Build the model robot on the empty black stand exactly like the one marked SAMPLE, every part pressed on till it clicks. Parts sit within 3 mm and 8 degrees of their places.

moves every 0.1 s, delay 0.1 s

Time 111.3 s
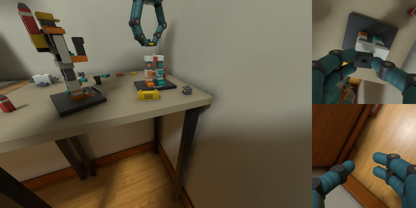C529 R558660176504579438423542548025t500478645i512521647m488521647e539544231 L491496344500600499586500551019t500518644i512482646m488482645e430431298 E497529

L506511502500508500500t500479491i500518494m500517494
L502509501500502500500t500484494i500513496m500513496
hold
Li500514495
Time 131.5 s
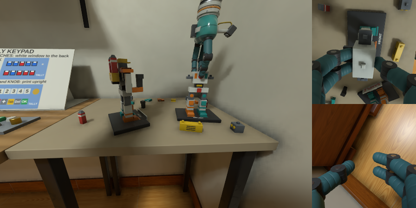C517 R539665157484579440443542571025t500478645i512521647m488521647e538549215 L531499338499600502489502401026t500522645i512478647m488478646e460441315 E516517

L500484500t500505500i500495500m500495500
L495476503500498500500t500506500i500495500
L486473508500494500500t500498501i500503500m500504500e492484497
L472487517501485499500t500492499i500507499m500507499
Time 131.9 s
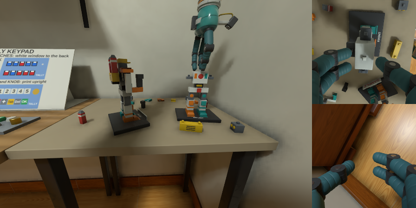C517 R539665157484579440443542571025t500478645i512521647m488521647e538549215 L530493339499600502490502401036t500526645i512474647m488473646e460438314 E516517

L458506525502476498500t500498500i500503500m500503500
L453518528503472498500t500495499i500504499m500504499
L453522528503470497500t500487496i500511497m500510497
L454523527502470497500t500497499i500503499m500502499
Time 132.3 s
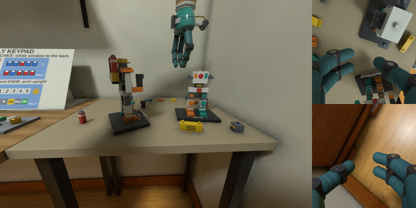C517 R539665157484579440443542570025t500478645i512521647m488521647e538549216 L512494350500600506527506404025t500521645i512479646m488479646e441437317 E516517

L454523528502470497500t500503501i500499501m500498501e462506500
L455522528503470496500i500495502m500495502
L455522527502470496500t500505502
L455522527502470496500
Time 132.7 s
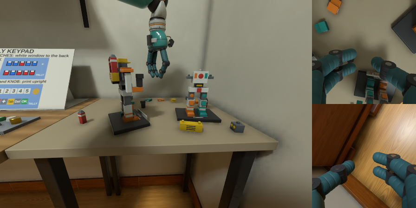C517 R539665157484579440443542570025t500478645i512521647m488521647e538549216 L491504362502599510568506427024t500521645i512480646m488479646e425440317 E516517

L454522527502470495500
L455521527502470495500
L457520526502472495500
L464518522502479496500e485506497
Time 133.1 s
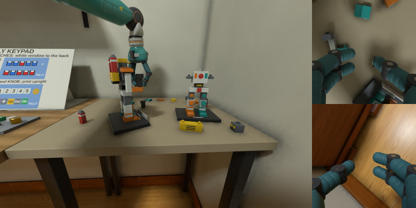C517 R539665157484579440443542571025t500478645i512521647m488521647e538549216 L472513374504599514594501465025t500522645i512479647m488479646e414446316 E516517

L469515518501486497500
L479510513501492498500
L485508509
L493503505
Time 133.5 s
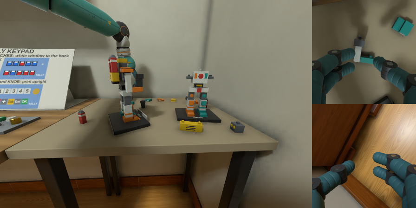C517 R539665157484579440443542571025t500478645i512521647m488521647e538549216 L460519381505599516599498483025t500522645i512479647m488479646e411448315 E516517

hold
hold
hold
L500511500
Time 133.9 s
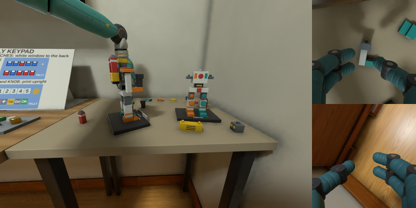C517 R539665157484579440443542571025t500478645i512521647m488521647e538549216 L459520382505598516599498484025t500522645i512479647m488479646e410448315 E516517

L500521500
L500526500
L501525500
L500521500
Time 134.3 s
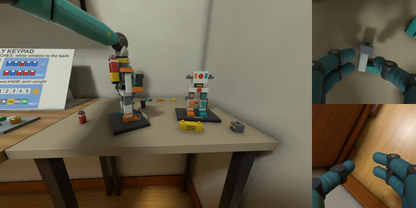C517 R539665157484579440443542570025t500478645i512521647m488521647e538549216 L459530382505599516599498483025t500522645i512479647m488479646e411453316 E516517

L500514500
L500507500
hold
hold
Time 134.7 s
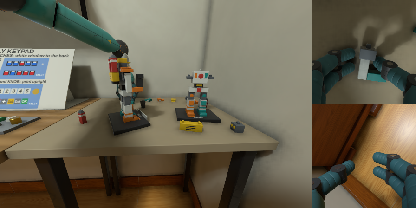C517 R539665157484579440443542571025t500478645i512521647m488521647e538549216 L459534382505598517599498483025t500522645i512479647m488479646e411455316 E516517

Lt500492500i500505500m500508500
Lt500490500m500510500
Lt500495500i500505500m500506500
Lt500495500i500505500m500505500
Lt500499500i500501500m500501500
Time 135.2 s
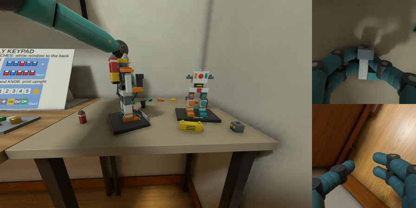C517 R539665157484579440443542571025t500478645i512521647m488521647e538549216 L459534382505599516599498483013t500515646i512484647m488486647e411455316 E516517

Lt500493498i500504499m500504499
Lt500489495i500507497m500507497
Lt500486494i500510496m500510496
hold
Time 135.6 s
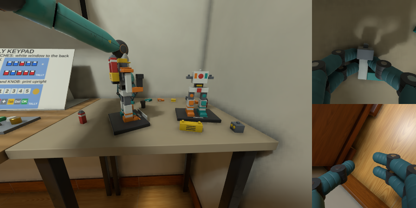C517 R539665157484579440443542571025t500478645i512521647m488521647e538549216 L459534382505599516599498483011t500513645i512484647m488486646e411455316 E516517

Li500511496m500511496
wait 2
L500493500
L501485500500501500500
L503474498500507500500
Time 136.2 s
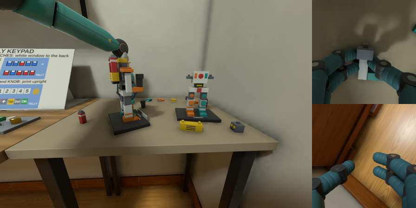C517 R539665157484579440443542571025t500478645i512521647m488521647e538549216 L459531382505599516598498483010t500513645i512485647m488487646e411453316 E516517

L507466496499514501500
L518463490498523502500
L531466484498531502500
L541478479499535501500e514489502
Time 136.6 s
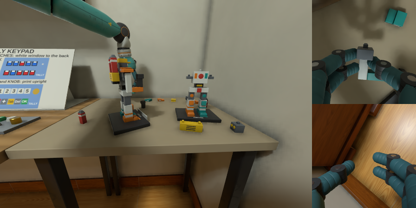C517 R539665157484579440443542571025t500478645i512521647m488521647e538549216 L467516378508599512587499451010t500513645i512485647m488487646e412448316 E516517

L546490476499536501500
L548498475500535501500
L547505475500535500500
L543515477500534499500
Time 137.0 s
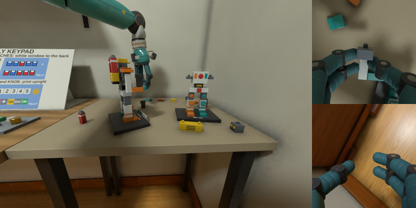C517 R539665157484579440443542571025t500478645i512521647m488521647e538549215 L487514367512599507550500413010t500513645i512485647m488487646e421447318 E516517

L536524481501532498500
L524528488501526498500
L513529493501518499500e509515504
L505524497500510499500e505509502
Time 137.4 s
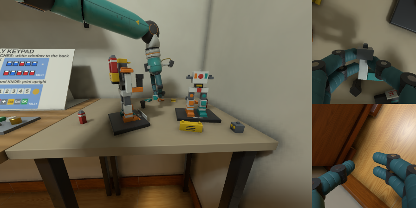C517 R539665157484579440443542570025t500478645i512521647m488521647e538549216 L499525361516599502512500401010t500513645i512485647m488487646e427454320 E516517

L502517499e502507501
L500508500500501500500
L500503500
hold
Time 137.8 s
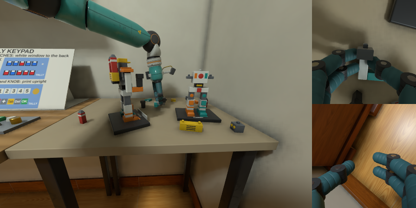C517 R539665157484579440443542571025t500478645i512521647m488521647e538549216 L499530360516599501508500400010t500513645i512485647m488487646e428456321 E516517

hold
L500503500501500499500
L500506500
L499507500
L500506500
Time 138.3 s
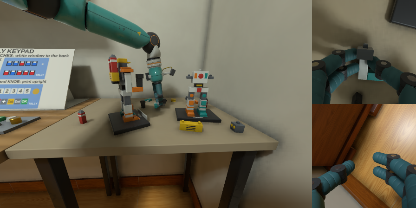C517 R539665157484579440443542571025t500478645i512521647m488521647e538549216 L499532360517599502508501400010t500513645i512485647m488487646e428457321 E516517

L500505500
L500503500
hold
L500501500
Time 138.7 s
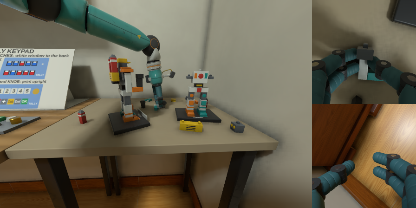C517 R539665157484579440443542571025t500478645i512521647m488521647e538549216 L499534360517599502508501400010t500513645i512485647m488487646e428458321 E516517

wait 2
Lt500491496i500508497m500508497
Lt500497499i500503499m500503499
Lt500501500i500499500m500499500
Lt500502500i500498500m500498500
Lt500503500i500497500m500497500
Lt500504500i500496500m500496500
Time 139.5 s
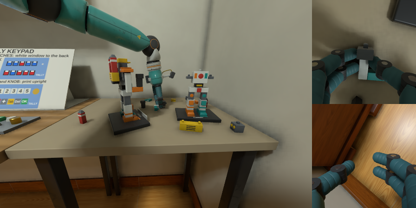C517 R539665157484579440443542571025t500478645i512521647m488521647e538549216 L499534360517599502508501400014t500515646i512483647m488485646e428458321 E516517

Lt500507500i500495500m500494500
Lt500505500i500497500
hold
hold
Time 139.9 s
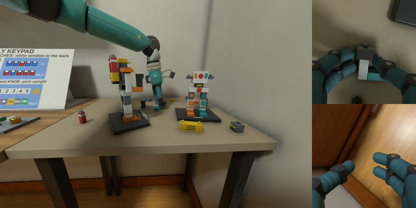C517 R539665157484579440443542571025t500478645i512521647m488521647e538549216 L499534360517599502508501400025t500522646i512479647m488480646e428458321 E516517

L500499500
L500492500500501500500
L500486501500502502500
L502483501500506511500
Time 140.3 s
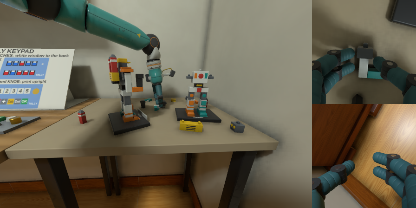C517 R539665157484579440443542571025t500478645i512521647m488521647e538549216 L499531361516599502507501400026t500522646i512479647m488479646e428457321 E516517

L505483500499511520500
L508483500498515525500
L510483500496517527500t500503500i500497500m500497500
L511486500496516525500
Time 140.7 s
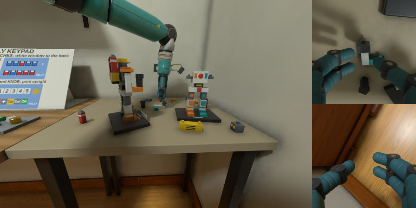C517 R539665157484579440443542570025t500478645i512521647m488521647e538549216 L501523361482598499486496401027t500522646i512478647m488479646e451453320 E516517

L512490499496513521500t500503500
L511494499496509516500
L510498499497505510500
L505500499499503505500
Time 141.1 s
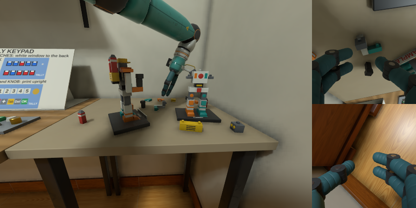C517 R539665157484579440443542571025t500478645i512521647m488521647e538549216 L505520361459591497474485405032t500525646i512476647m488476647e474458313 E516517

hold
L500500500
hold
hold
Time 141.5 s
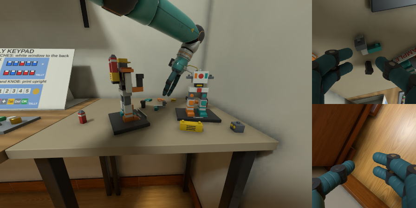C517 R539665157484579440443542571025t500478645i512521647m488521647e538549216 L506520360457590498473485405032t500525646i512476647m488476647e475458313 E516517

L500509500
L499519500
L499524500
L500523501
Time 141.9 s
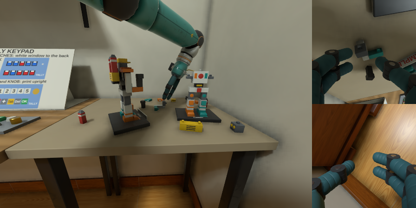C517 R539665157484579440443542570025t500478645i512521647m488521647e538549216 L506526360457590498473485405032t500525646i512476647m488476647e475462313 E516517

L500518500
L501511500
L500506500
hold
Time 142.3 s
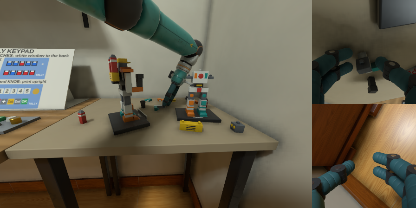C517 R539665157484579440443542571025t500478645i512521647m488521647e538549216 L506532360457590498473485405032t500525646i512476647m488476647e476466312 E516517

hold
Lt500495500i500505500m500504500
L500500500500499500500t500488500i500512500m500512500
Li500512500
L500500500t500493497i500506498m500506498
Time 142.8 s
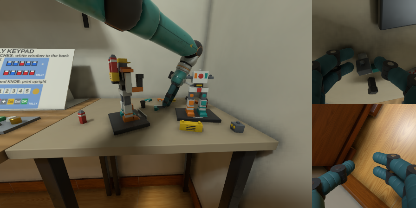C517 R539665157484579440443542571025t500478645i512521647m488521647e538549216 L506532360457590498474485405019t500518646i512482647m488482647e476466312 E516517

Lt500484493i500512495m500513495
Lt500476487i500517492m500520491
Lt500476488i500516493m500521491
Lt500479489i500511495m500524489
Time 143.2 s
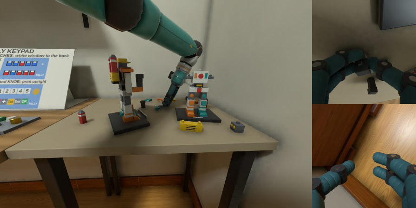C517 R539665157484579440443542571025t500478645i512521647m488521647e538549216 L506532360457590498474485405004t500510643i512497642m488482647e476466312 E516517

Lt500483491i500505498m500528487
Lt500485493i500503499m500528488
Lt500486494i500502500m500526489
L500499500t500488494i500501500m500524490
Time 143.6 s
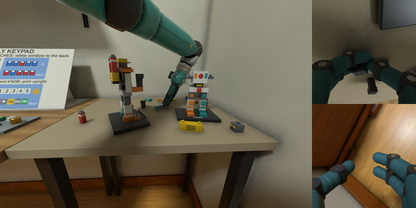C517 R539665157484579440443542571025t500478645i512521647m488521647e538549216 L506532360457590498474485405001t500509643i512501640m488481647e476466312 E516517

L500492500t500488495i500500501m500522492
L500484500t500489495i500499500m500520492
L500472500t500491496i500498501m500519493
L500461500t500492497i500498501m500518493
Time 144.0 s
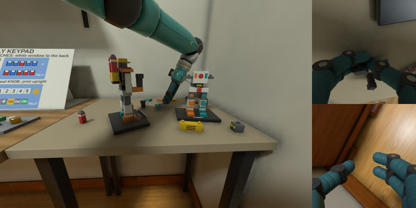C517 R539665157484579440443542571025t500478645i512521647m488521647e538549216 L506527360457590498474485405002t500510644i512500641m488481647e475462313 E516517

L500451500t500493497i500497501m500520492
L499446499500500499500
L499445499500500493500t500493497m500519493
L499447499501501486500m500518493
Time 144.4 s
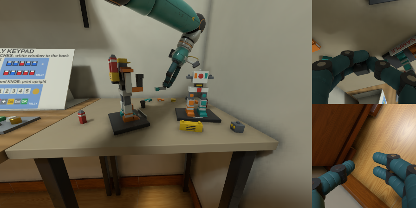C517 R539665157484579440443542571025t500478645i512521647m488521647e538549216 L506505360459591498473486405005t500512644i512497642m488482647e471448313 E516517

L501455497501502478500t500490496
L506463493502502472500e440470507
L513472488502502469500
L520479483502502468500
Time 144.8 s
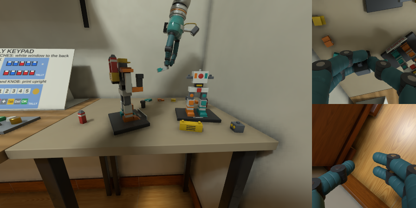C517 R539665157484579440443542570025t500478645i512521647m488521647e538549216 L508489359488599501468497405005t500512645i512497642m488483647e454437315 E516517

L525487481503502468500
L527493480503502468500
L527497479503502468500
L528500478503502468500
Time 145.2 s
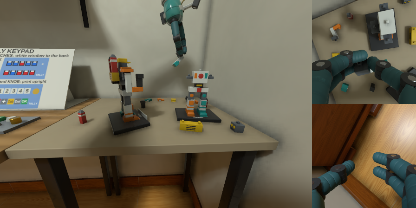C517 R539665157484579440443542571025t500478645i512521647m488521647e538549216 L520481350540591506469520407005t500512645i512497642m488483647e427439317 E516517

L529502478504503468500e468522500
L529504479504503468500e473524500
L528509480504502469500i500501500m500519493
L527517481503501472500
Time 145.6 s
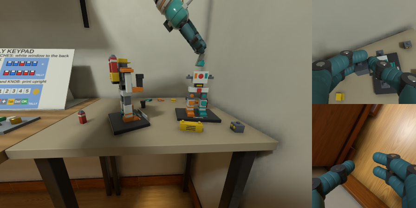C517 R539665157484579440443542571025t500478645i512521647m488521647e538549215 L534481340577563509480538410005t500512645i512497642m488483647e415450317 E516517

L518526486502501481500
L509532492501501491500
L504529496t500490496m500517493
L501519499t500491497i500499501m500516494
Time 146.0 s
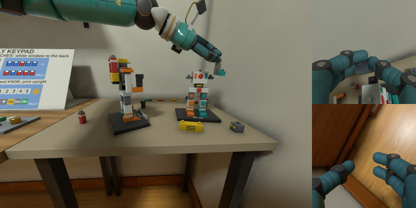C517 R539665157484579440443542570025t500478645i512521647m488521647e538549215 L540492335590543509488544411005t500513645i512497642m488483647e415459318 E516517

L500510500
Lt500492497m500516493
Li500498500m500514494
Lt500493498i500498501m500514495
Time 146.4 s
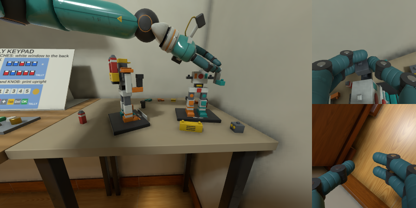C517 R539665157484579440443542571025t500478645i512521647m488521647e538549215 L541495335590543509488544411006t500513645i512496643m488484647e415461318 E516517

L500501501500501500500t500494498i500497501m500513495
L499502502498503500500i500498501m500514495
L497502504495505501500e498514500
L496502504495506501500m500513495e498520500
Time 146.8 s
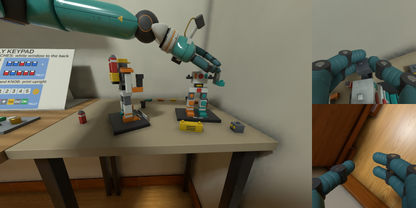C517 R539665157484579440443542571025t500478645i512521647m488521647e538549215 L540496335590543506486542410008t500514646i512494644m488484647e414463318 E516517

L497503503496506500500e500517500
L499504501498504500500
L500505500m500512495
L500506500i500499500
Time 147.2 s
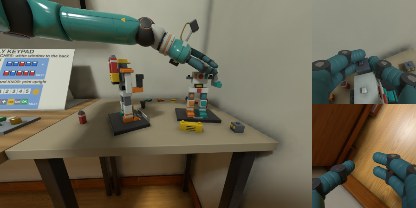C517 R539665157484579440443542570025t500478645i512521647m488521647e538549215 L539498336590544497479537410008t500514646i512494644m488484647e415469318 E516517

L500505500
hold
hold
Lt500492497i500501500m500513495
